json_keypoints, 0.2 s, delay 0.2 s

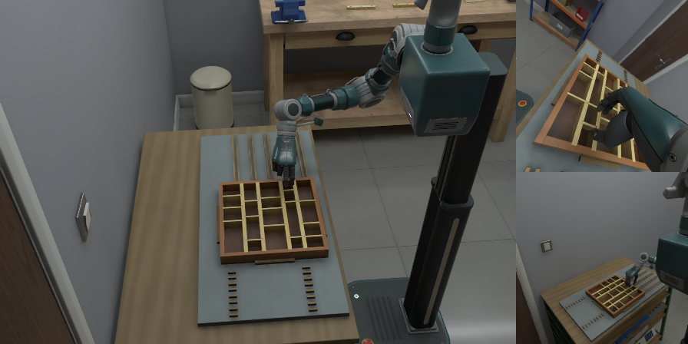R 415 -101 926, 2 7 -100, 15 99 7, 35, tips 15 23 125, 24 72 125, 7 74 125, -10 39 63, -21 38 56. Base. Camera 574 1251 2147, -3 -75 -66, -100 6 -2
{"arm": {"points": [412.4, -109.8, 1045.8, 410.7, -128.2, 924.1, 419.1, -74.1, 928.2], "thumb": [15.0, 22.7, 124.6], "index": [24.1, 71.6, 125.5], "middle": [6.7, 73.8, 125.2], "ring": [-9.6, 39.1, 62.8], "little": [-21.3, 38.5, 56.4]}, "base": [0.0, 0.0, 0.000]}

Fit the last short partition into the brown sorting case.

{"arm": {"points": [420.9, -130.4, 1122.7, 412.5, -151.2, 1001.1, 437.5, -97.2, 1004.7], "thumb": [15.1, 19.3, 124.4], "index": [24.2, 74.0, 125.2], "middle": [6.7, 74.4, 125.1], "ring": [-9.6, 40.1, 65.0], "little": [-20.5, 38.6, 59.5]}}
